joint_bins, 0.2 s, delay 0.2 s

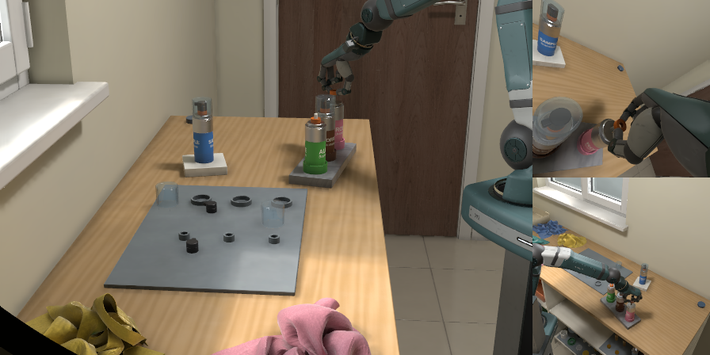R joints 77 6 110 26 0, 193 -504 955, 0 0 -100, 23 -97 0, 8, tips 18 31 106, 18 62 108, 6 46 63. Torso joints 473. Base. Camera 1145 991 1411, -42 -83 -35, -89 46 -1

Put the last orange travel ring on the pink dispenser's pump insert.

128 129 129 126 128 0 128 128 128 128 128 128 128 128 128 128 128 128 128
